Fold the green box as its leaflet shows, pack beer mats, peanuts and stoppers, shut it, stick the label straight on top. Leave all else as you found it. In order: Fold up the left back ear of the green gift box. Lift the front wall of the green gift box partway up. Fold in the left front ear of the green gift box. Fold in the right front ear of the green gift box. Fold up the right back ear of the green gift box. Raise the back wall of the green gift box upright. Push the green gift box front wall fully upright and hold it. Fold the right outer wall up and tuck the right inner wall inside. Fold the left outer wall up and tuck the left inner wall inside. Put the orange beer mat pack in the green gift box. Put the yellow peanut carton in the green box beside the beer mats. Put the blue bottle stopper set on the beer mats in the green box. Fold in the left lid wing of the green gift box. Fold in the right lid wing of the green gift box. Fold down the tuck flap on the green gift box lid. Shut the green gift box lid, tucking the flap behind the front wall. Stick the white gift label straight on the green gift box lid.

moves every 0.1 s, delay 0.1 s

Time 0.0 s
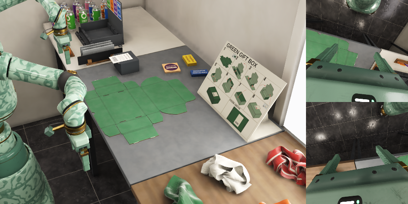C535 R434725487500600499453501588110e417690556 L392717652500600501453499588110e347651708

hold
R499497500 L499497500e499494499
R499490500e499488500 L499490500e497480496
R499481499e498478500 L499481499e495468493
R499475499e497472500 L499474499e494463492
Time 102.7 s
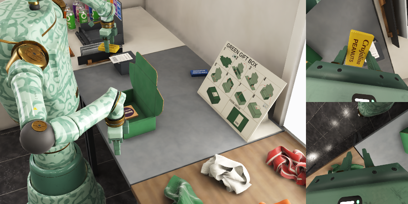C535 R467727500500600500493500600032e419662444 L438728696500600499528501596054e377643715

B502479553
B502483544
B501487535
B500490525
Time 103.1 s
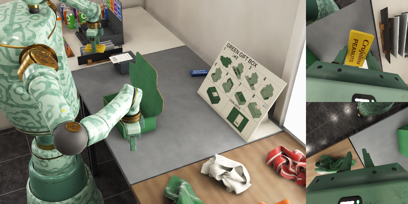C535 R479727505500600500478500598032e442662443 L421728695500600500514500599054e357643704

B500494514
hold
hold
hold
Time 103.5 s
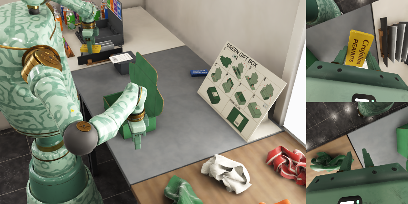C535 R482727506500600500475500597032e449662444 L417728694500600500510500599054e351643700

hold
hold
hold
hold
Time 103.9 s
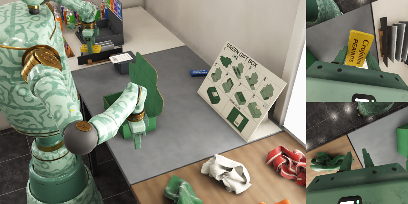C535 R482727506500600500475500597032e448662444 L417728694500600500510500599054e351643700

L509501481500498500500
L519503462500495500500
L524504453500494500500
L525503453500494500500
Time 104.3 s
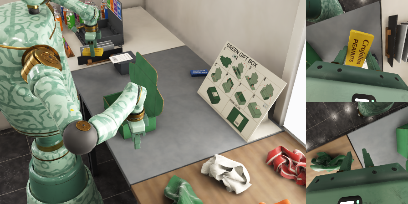C535 R482727507500600500475500597032e448662444 L421729687500600500507500600054e356646702

L524503453500494500500
L524503454499494500500
L523504454499494500500
L524504454500494500500e551525496
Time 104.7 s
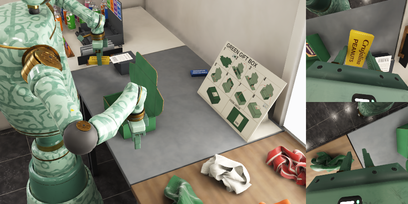C535 R482727507500600500475500597032e448662444 L433731665500600500497500600054e372656705

L524503453500494500500e554522492
L524503454499494500500
L524503454499493500500
L524503454500493500500
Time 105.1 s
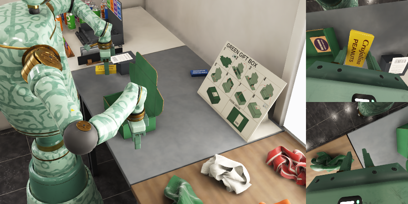C535 R482727507500600500475500597032e448662444 L442733647500600500490500599054e394666701

L524503453500494500500
L524504453499494500500
L524503454499494500500
L524503454500494500500
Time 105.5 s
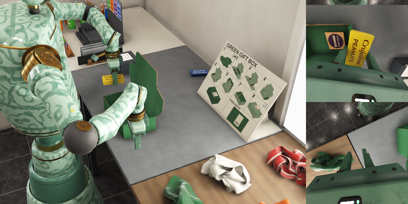C535 R482727507500600500475500597032e448662444 L452734628500600500480500598054e417673690

L524503454500494500500
L524504454499494500500
L524504454499494500500
L524503454499494499500
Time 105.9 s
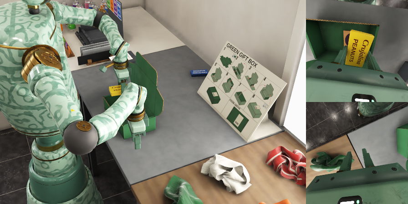C535 R482727506500600500475500597032e448662444 L464737606499600500470500596054e434675674

L525503454500494499500e524507455
L525505456500494499500
L522511465499495500500
L518515476499495500500
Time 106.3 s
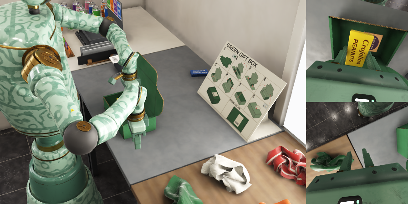C535 R482727506500600500475500597032e448662444 L474739586500600501462499593054e445677655

L511511489
L504504497
hold
hold
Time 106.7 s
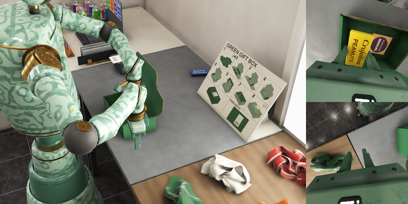C535 R482727507500600500475500597032e448662444 L478742582499600500459499591054e447680647

hold
hold
L499500501
hold
hold
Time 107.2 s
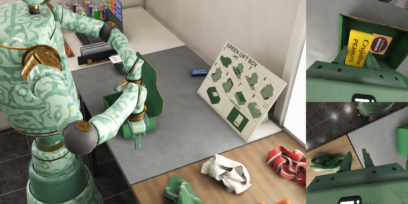C535 R482727506500600500475500597032e448662444 L478742582500600500459500591054e447680647

L499499500
hold
L499502501
L498515503500499499500
L496528505500498500500
L497535504
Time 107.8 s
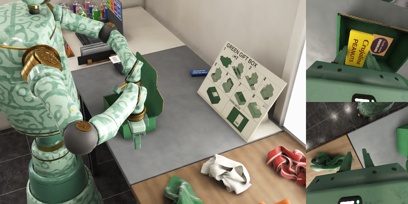C535 R482727506500600500475500597032e448662444 L477747583500600500458500591054e446681648

L499536502
L500533500
L500527499
L500518500
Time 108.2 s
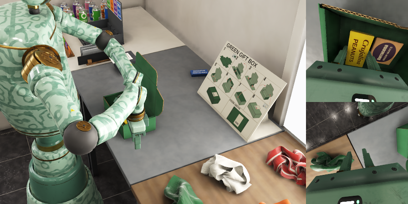C535 R482727506500600500475500597032e448662444 L477761584499600500458499591054e442690645

L499510500
L500504500
L500501500500500499510
hold
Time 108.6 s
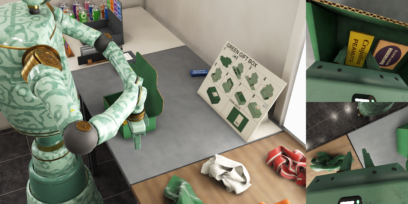C535 R482727507500600500475500597032e448662444 L477766584499600500458499591054e440692644

hold
hold
L499496500
L499478500
L499459500
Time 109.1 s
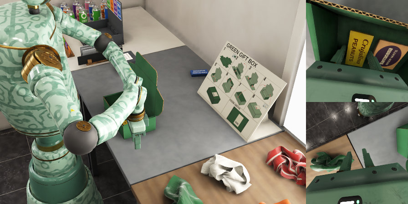C535 R482727507500600500475500597032e448662444 L477765584500600500458500591064e441692644

L500448501
L498448504
L492455515500499501500
L486464528500498501500
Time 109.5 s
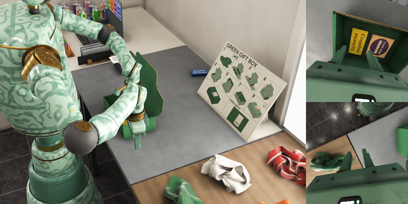C535 R482727506500600500475500597032e448662444 L477746584501600500458500591064e445682649

L481473539500497501500
L478480544501496501500
L477484546501496501500e477489544
L477485546500496501500
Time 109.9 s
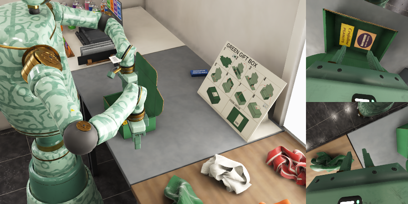C535 R482727507500600500475500597032e448662444 L470734598501600500454501589064e441674665

L477485546500496501500
L477485546501496500500
L478485546501497500500
L478485546501497501500
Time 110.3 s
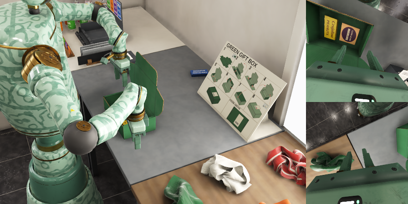C535 R482727507500600500475500597032e448662444 L461728617501600500449501586064e429669683

L477484546500496501500
L477484546500496501500
L477485546501496501500
L478485546501496500500
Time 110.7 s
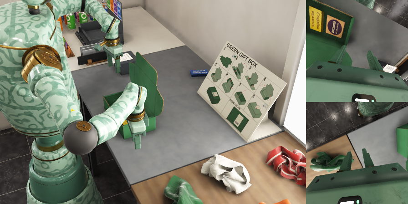C535 R482727507500600500475500597032e448662444 L451721637501600499445501583064e410662697

L478485546501496500500
L477485546500496501500
L478485546500497501500
L478485545501497500500
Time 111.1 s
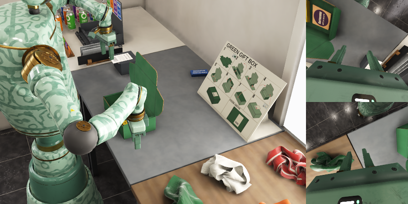C535 R482727507500600500475500597032e448662444 L442715656500600500440501580064e388655704

L478484545501496500500
L478484545501496500500
L479485546500496501500
L480486543500496501500
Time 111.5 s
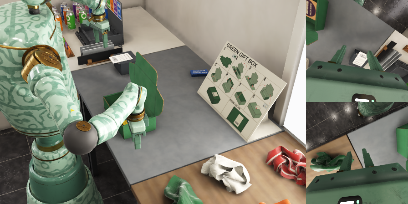C535 R482727507500600500475500597032e448662444 L433708675501600500436501577064e366649704

L487491527
L495497510501499500500
hold
hold
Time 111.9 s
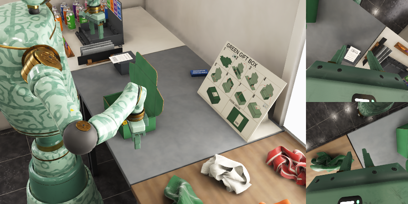C535 R482727507500600500475500597032e448662444 L427704687500600500433501574064e356646702

hold
hold
B500501498
B501503490
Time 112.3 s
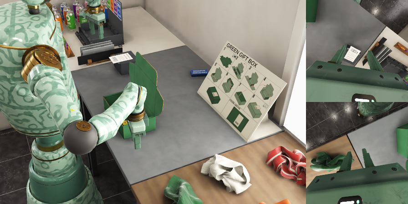C535 R482727507500600500475500597032e448662444 L427705687500600500433500574064e356646702

B501507479
B502510468
B503514458
B504517448
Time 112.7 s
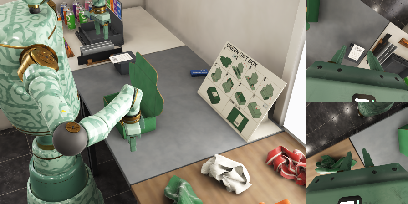C535 R477727503500600500481500598032e441662443 L435705686500600500439500579064e364646706

B505520440
B505522433
B506524427
B506525422
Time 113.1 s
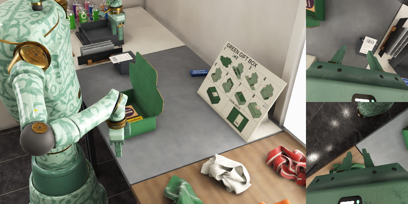C535 R465727496500600500500500600032e420662443 L457705684500600500454500589064e388646715

B507526419
B507526418
B507526419
B506525421
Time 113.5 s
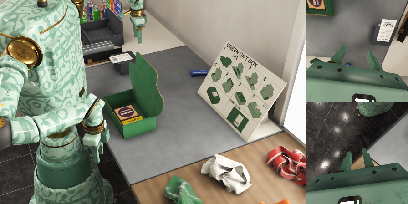C535 R449727490500600500520500598032e391662449 L480705676500600500473500596064e423646721

B506524424
B506523429
B505521435
B504519443
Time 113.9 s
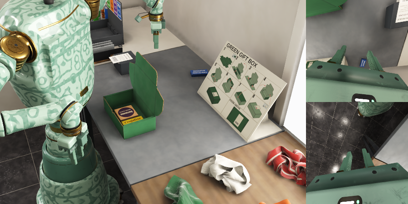C535 R428727488500600500544500590032e365662461 L504705660500600500498500600064e457646719

B503516452
B503512462
B502509473
B501505484
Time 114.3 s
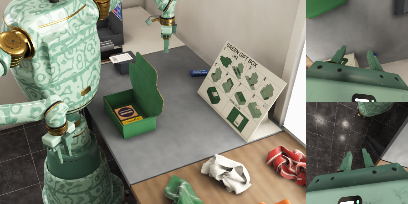C535 R418727489500600500555500583032e349662471 L516705650500600500511500599064e478646713

hold
hold
hold
hold
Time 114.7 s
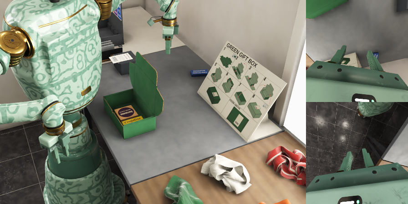C535 R416727489500600500557500582032e347662474 L517705648500600500513500599064e482646712

hold
L514510515500498500500
L528521529500496500500
L534527537500495500500
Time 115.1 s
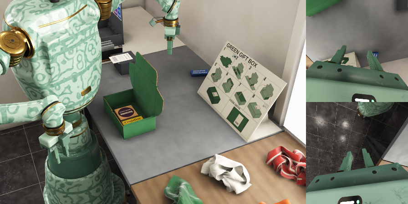C535 R416727489500600500557500582032e347662474 L521707652500600500511500599064e482646712

L535527538500495500500
L535526537500496499500
L535526536500496499500
L535526537500495499500
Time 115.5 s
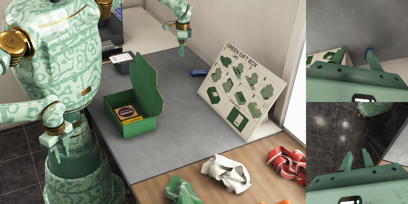C535 R416727489500600500557500582032e347662474 L535719668500600500505500600064e481646713

L535527538500495499500
L535527538500495499500
L535527537500495499500
L535528536500495499500
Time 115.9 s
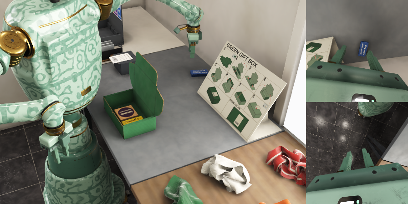C535 R416727489500600500557500582032e347662474 L549730683499600499497501600064e486649710

L532530534501495499500
L523536524501496499500
L512539514500496499500
L505527506
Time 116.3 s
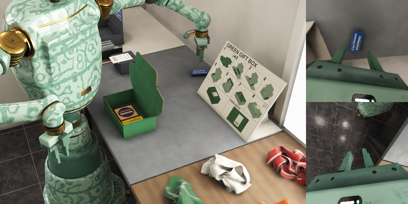C535 R416727489500600500557500582032e347662474 L560744695499600500491500600064e495656702

hold
L500501500
hold
hold
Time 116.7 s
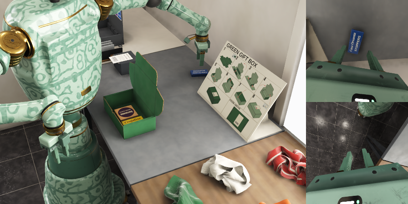C535 R416727489500600500557500582032e347662474 L561748696500600499490501599064e497659699

hold
L500500499
hold
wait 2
L501514496500500500497e507504491
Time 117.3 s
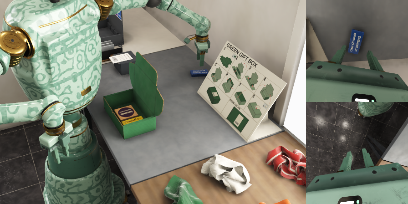C535 R416727489500600500557500582032e347662474 L561749696500600500490500599064e497659698

L501528493500501500500
L502531494501501500497
L501528498
L500524499
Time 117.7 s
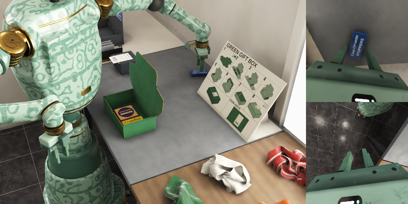C535 R416727489500600500557500582032e347662474 L562756694500600500491500600058e500664693

L499522500
L500514500
hold
L500501500500500500497
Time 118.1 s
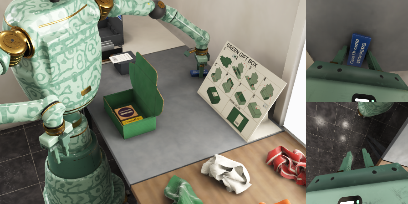C535 R416727489500600500557500582032e347662474 L562766694500600500491500600058e502670688

hold
L500501500499500500497
hold
L500501500499500499497
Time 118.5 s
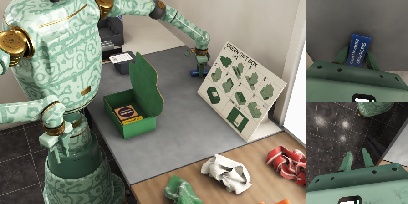C535 R416727489500600500557500582032e347662474 L562766694500600501490499600052e502670688

hold
L500501499500501500497
hold
L501501499499500500497
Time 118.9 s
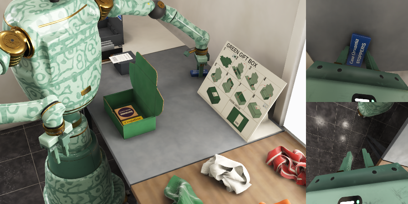C535 R416727489500600500557500582032e347662474 L562766694500600501491499600046e502670688

hold
L500501499499500500497
hold
hold
hold
